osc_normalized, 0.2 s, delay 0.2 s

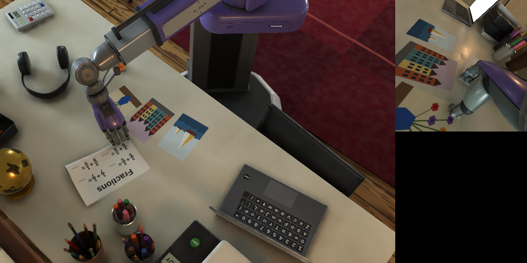R 407 -398 18, -13 1 -99, 85 51 -11, 69, tips 15 5 122, 21 90 123, 4 89 121, -12 90 119, -28 91 104. Camera 1167 -240 1264, -51 6 -86, 6 100 3

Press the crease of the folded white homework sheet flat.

[-0.003, -0.008, 0.153, -0.011, -0.016, 0.000, -0.52, 0.000, 0.000, 0.000, 0.000, 0.000, 0.000, -0.001, 0.004, 0.006, 0.000, 0.000, 0.000, 0.000, 0.000, 0.000]
